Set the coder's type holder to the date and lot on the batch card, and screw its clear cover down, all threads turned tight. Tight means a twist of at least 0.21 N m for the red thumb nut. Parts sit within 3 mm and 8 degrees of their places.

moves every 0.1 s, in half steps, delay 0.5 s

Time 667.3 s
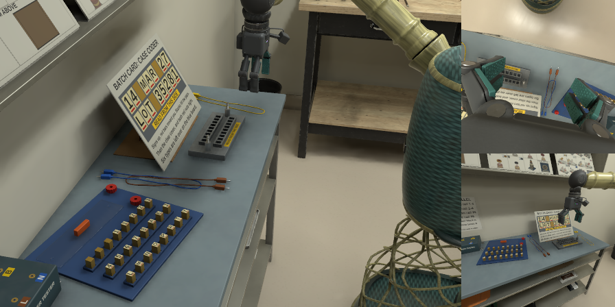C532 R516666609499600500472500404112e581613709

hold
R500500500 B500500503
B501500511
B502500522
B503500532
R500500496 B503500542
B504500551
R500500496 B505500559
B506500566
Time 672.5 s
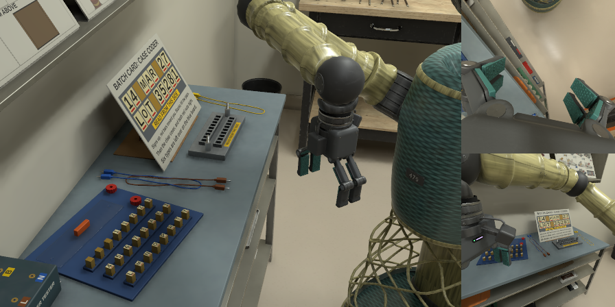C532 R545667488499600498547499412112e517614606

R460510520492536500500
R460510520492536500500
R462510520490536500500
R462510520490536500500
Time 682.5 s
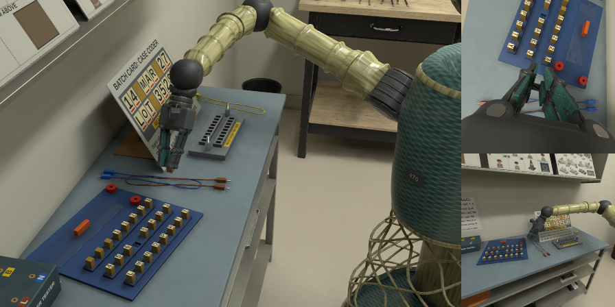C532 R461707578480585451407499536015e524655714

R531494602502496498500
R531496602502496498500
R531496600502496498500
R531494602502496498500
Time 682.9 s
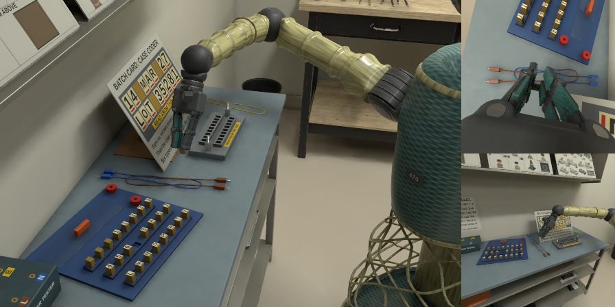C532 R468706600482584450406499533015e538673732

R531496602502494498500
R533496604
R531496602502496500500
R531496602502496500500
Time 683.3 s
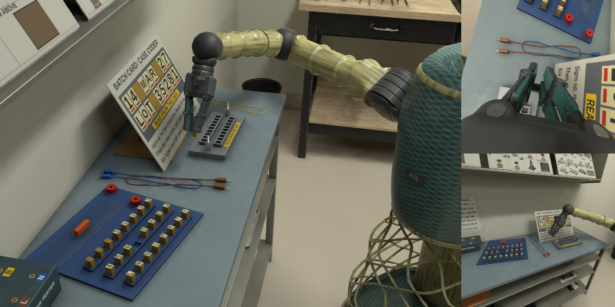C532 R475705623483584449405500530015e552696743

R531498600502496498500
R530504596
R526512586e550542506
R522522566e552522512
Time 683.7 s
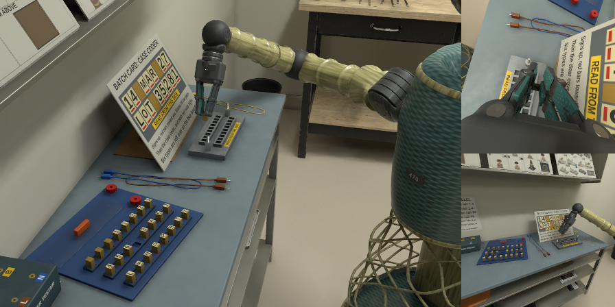C532 R482704646485584448404499527015e565717747

R516528544e546506514
R506524518e530500510
R502518504
hold
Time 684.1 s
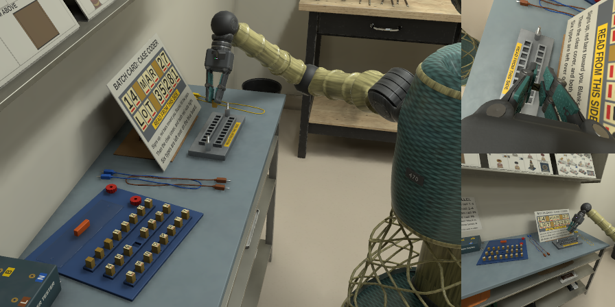C532 R488706666486584448403500526015e576730748

R504500498
hold
hold
R500500496
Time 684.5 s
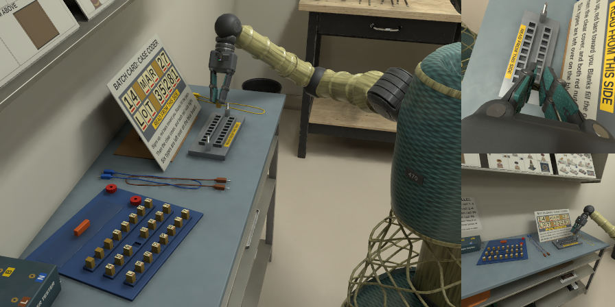C532 R490711673487585449403500526015e583731750

R500500496
hold
hold
hold
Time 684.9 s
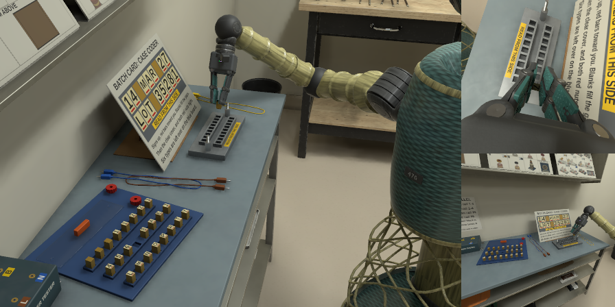C532 R490712673486585449403500526015e583731750

hold
R498502502
R498502504
hold
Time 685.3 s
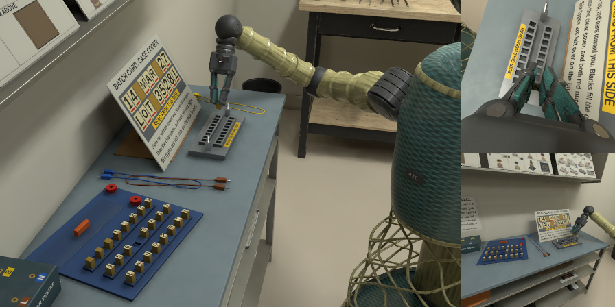C532 R490711672486585449403500526015e583731750

hold
hold
R502498496
R500500494
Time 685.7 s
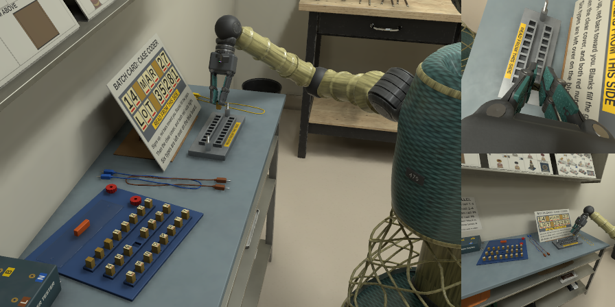C532 R490712673486585449403500526015e584731750

R498504492500498502500
R498508492
R500508496
R502510498
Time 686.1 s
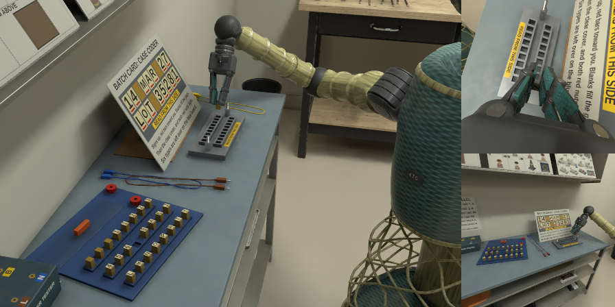C532 R490712673486585449403500526015e584731750

R502510498
R500510500
R500510500
R500512500
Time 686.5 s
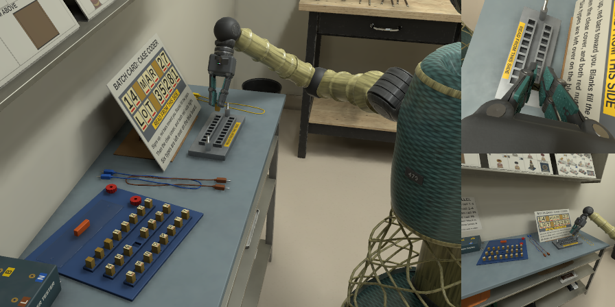C532 R489714672486585449403499525015e584732750

R500510500
R500510500
R500510500
R502508498
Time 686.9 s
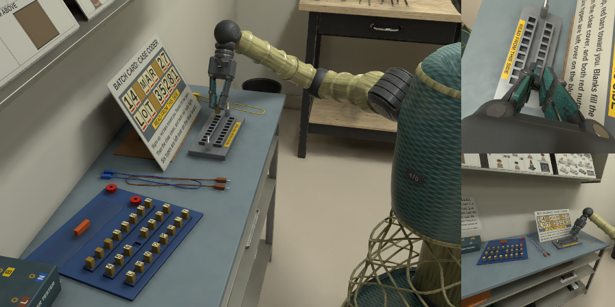C532 R489716672486585449403499525015e585733750

R502508498
R500510498500500500500
R500510500
R500508500
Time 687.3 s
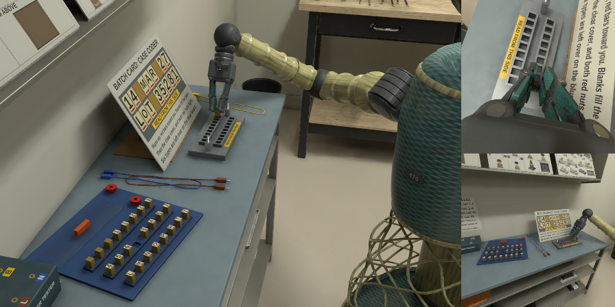C532 R489719672486585449403499525015e586734750

hold
R500502498
hold
hold
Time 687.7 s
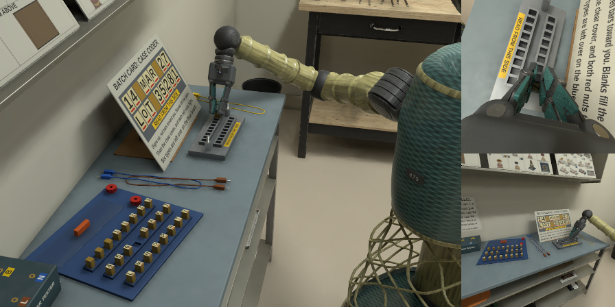C532 R489721672486585448403500525015e587735750

R500500500
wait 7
R500500500500500500510
R500500500500500500508
hold
R502500498
hold
R502492498
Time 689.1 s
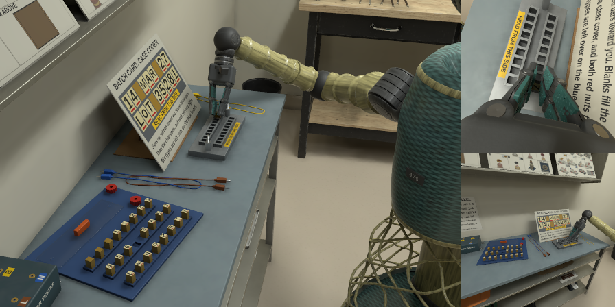C532 R489721672487585448403500525015e588735750

R500480498
R498460492
R496446484500500500503
R488452464
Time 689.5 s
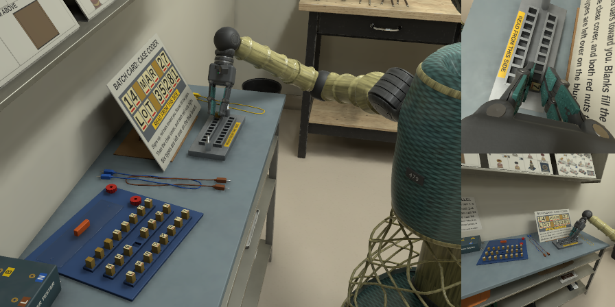C532 R489721672486585448403500525023e588735750

R480466440
R470484418500502500500
R466494404500504500500
R463498398500504502500
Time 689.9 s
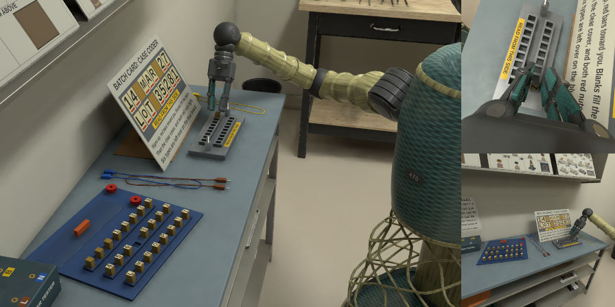C532 R489714671487584448403500525026e583731750

R463500396500504502500
R463502396500506500500
R463502396500506502500
R463502396498506502500
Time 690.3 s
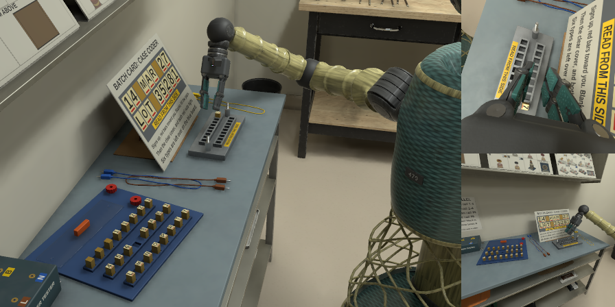C532 R483710654487585449403500526026e571719749

R462500398498506502500
R460500400498506502500
R458502400498506502500
R460504400
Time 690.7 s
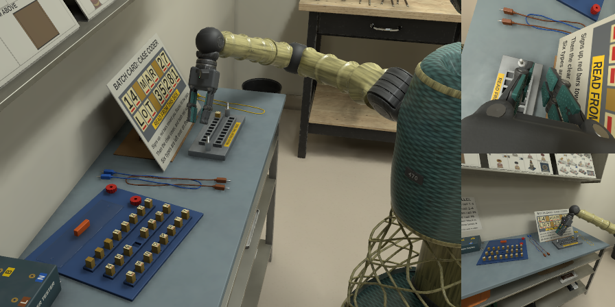C532 R474710632485585450404500530026e556701746

R461502398498504500500
R461500396500506500500
R460500398500506502500
R463502398498506502500
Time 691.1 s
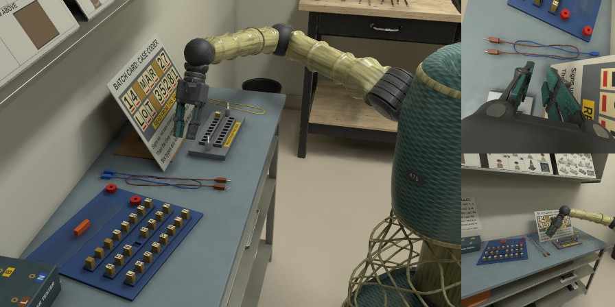C532 R465710609482585451406500534026e541680736

R463502398498506502500
R461500398498506502500
R462502398498506502500
R464508402
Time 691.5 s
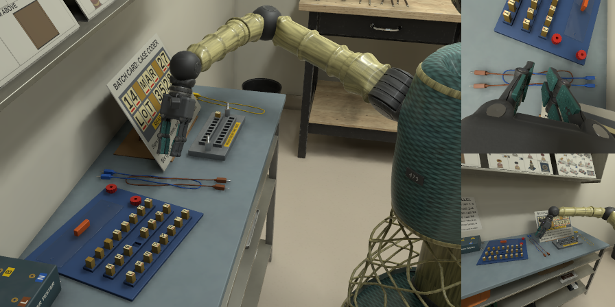C532 R456710587481586452407500537026e527661719

R466514410500502502500
R470520426
R480526446
R488526472
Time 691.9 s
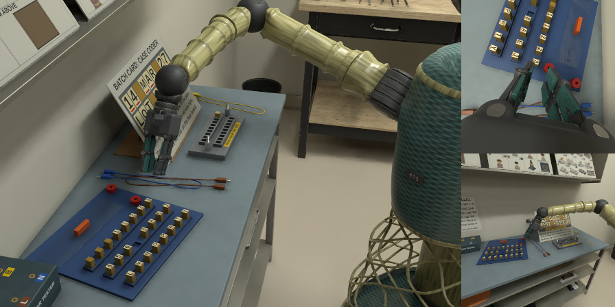C532 R448711565479585452409500541026e515648698

R494520490
R500512498
hold
hold
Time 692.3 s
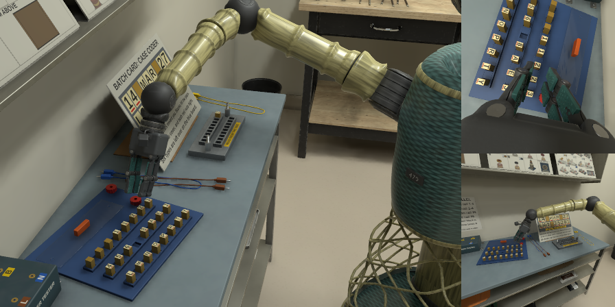C532 R442715548478585453409500541026e507645681

hold
R500500500
hold
hold
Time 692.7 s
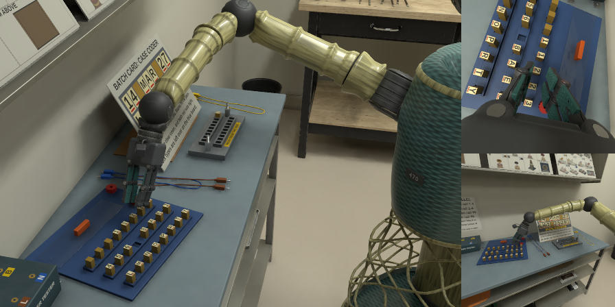C532 R441718547478585452409499541026e506646679

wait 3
R502496498
hold
R502498498
hold
hold
R502508498
R504518498498500500500
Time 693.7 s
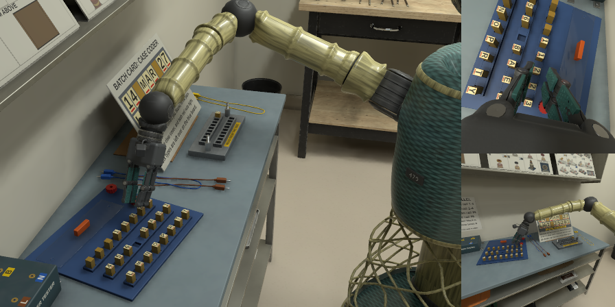C532 R441718547478585452409499541026e507645679

R504524498
R504524500
R502518500
R500510500
R500504500
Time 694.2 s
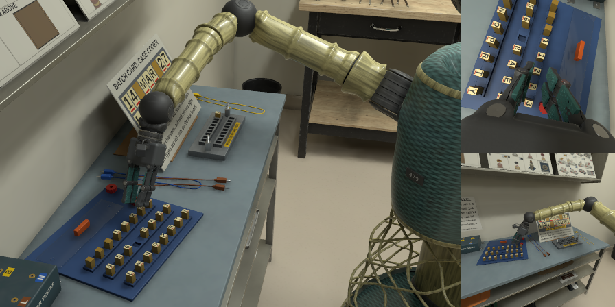C532 R441719547478585452409499541026e506646679

hold
R502500500500500500483
hold
hold
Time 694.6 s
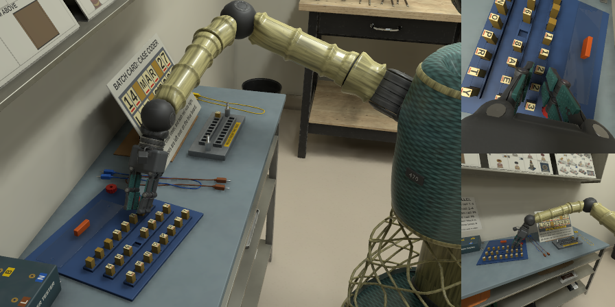C532 R442724547478585452409500541026e506648679

R500498498
hold
R500490500500500500493
R502480500
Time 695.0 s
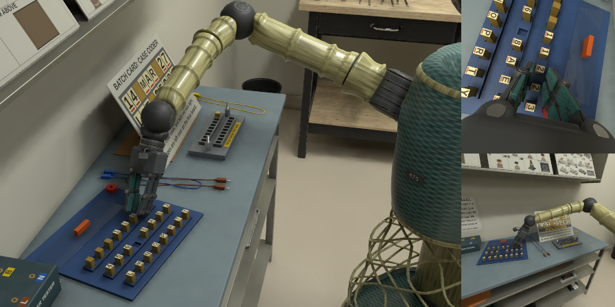C532 R442724547478585451409500541017e506648679

R502464502
R504452506
R510446522
R518446542
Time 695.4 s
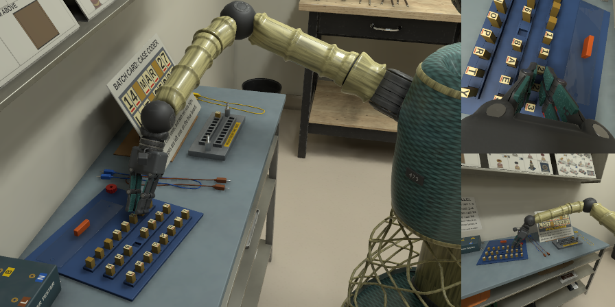C532 R441724547478585451409500541015e506648679

R526462564
R532480582500498500500
R536492592500496498500
R538494594502494498500
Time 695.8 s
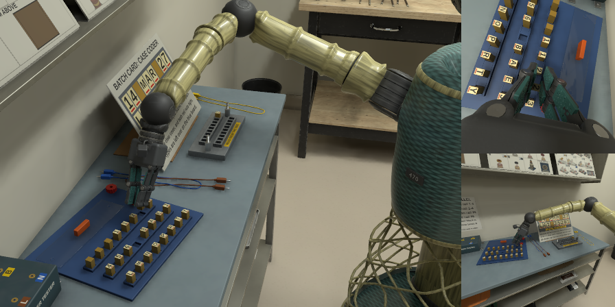C532 R442716548478585451409500541015e508645683

R538496596502494498500
R538496596502494498500
R538496596502494500500
R537496596502496500500
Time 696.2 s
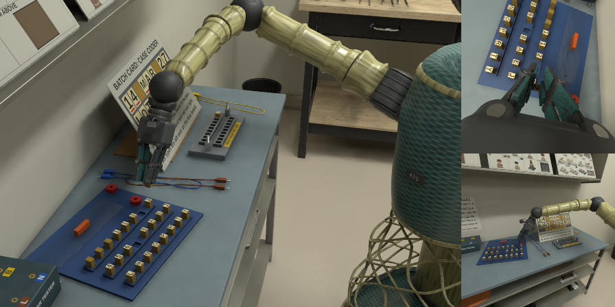C532 R448709564478584451409500541015e516649700

R538496596500496498500
R538496596500494498500
R538496596502494498500
R538496596502494498500
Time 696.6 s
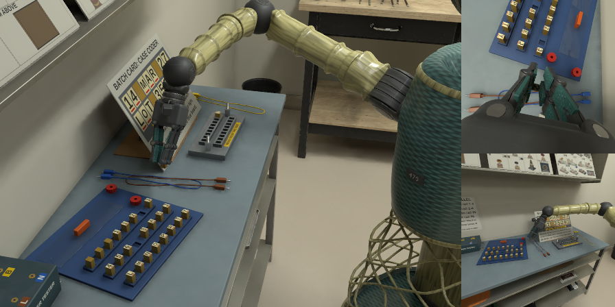C532 R456708585480584450407500537015e528661720

R538496596502494500500
R538496596502496500500
R538496596502496498500e562586532
R538494596502494498500e560578526
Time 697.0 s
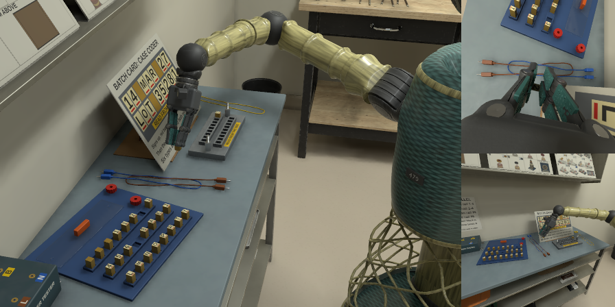C532 R464707606482584449406500534015e541679736

R538496594502494498500
R538498594502496498500
R538500594502496498500
R538506592502496500500
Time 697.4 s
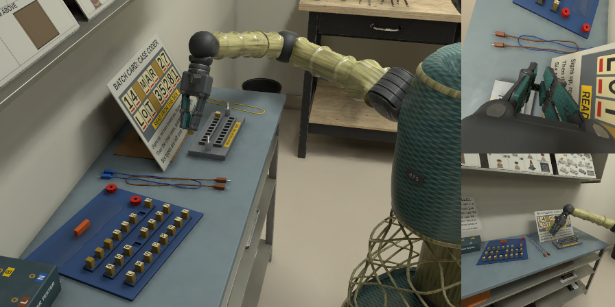C532 R473706627483584449405500531015e555701745

R534518584502496500500
R528530570
R518540544
R510544522
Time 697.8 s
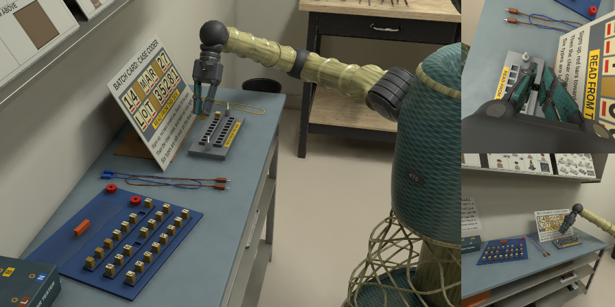C532 R481706648485584448404500527015e568718748

R504534506
R502520500
R502508498
hold
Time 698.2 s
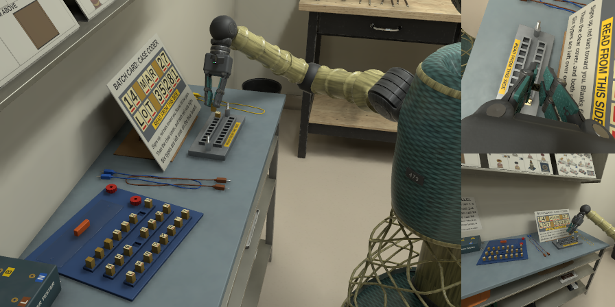C532 R487711665486584448403500525015e580730749

hold
hold
hold
hold
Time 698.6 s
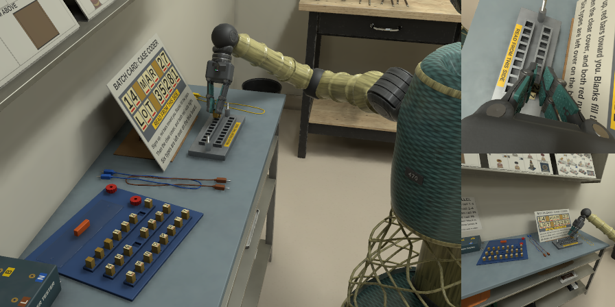C532 R488718667487585448403500525015e582732749

hold
hold
hold
R498502502
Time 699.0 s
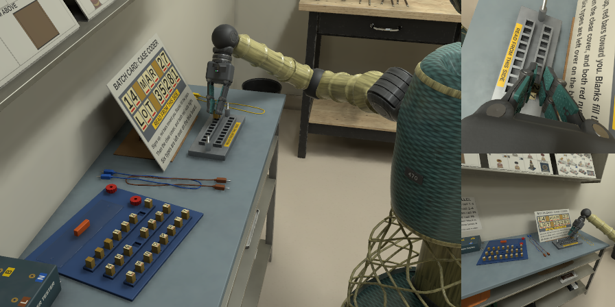C532 R488718667486585448403500525015e582732749

hold
hold
hold
hold
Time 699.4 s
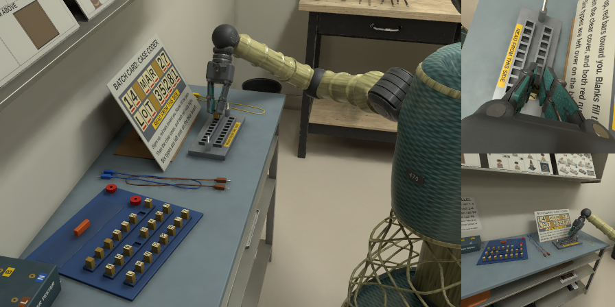C532 R488717667486585448403500525015e583732749

R502500496
R504500494
R504504496
R502508498
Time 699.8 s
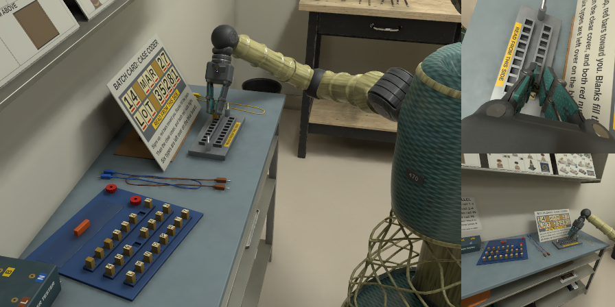C532 R488718668487585448403500525015e583732749

R500510498
R500510500
R500510500
R500510500
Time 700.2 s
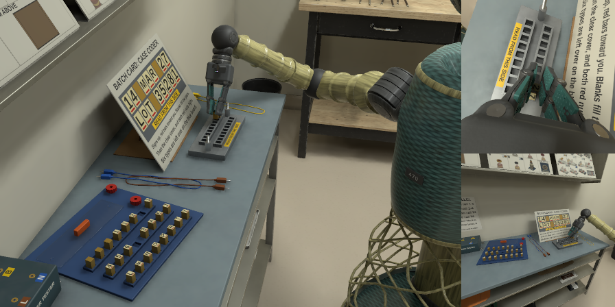C532 R488718667486585448403500525015e583733749

R500506500
hold
hold
R500500500
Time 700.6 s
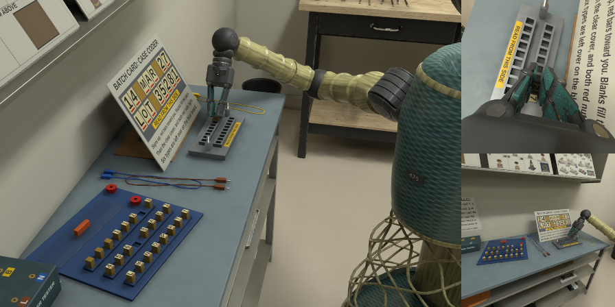C532 R488721667487585448403500525015e584734749

hold
hold
hold
hold
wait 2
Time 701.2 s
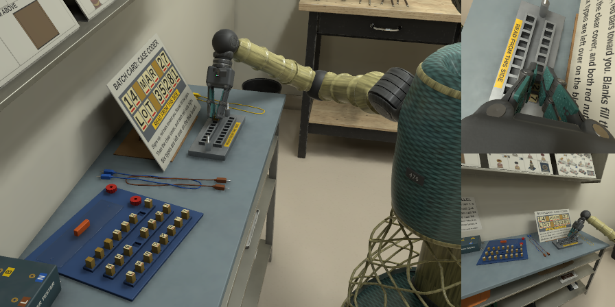C532 R488721667487585448403500525015e584734749

hold
R500500500500500500510
R500500500500500500508
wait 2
R500498498
R500492498
R500484498
R500464494
R496448486500500500503
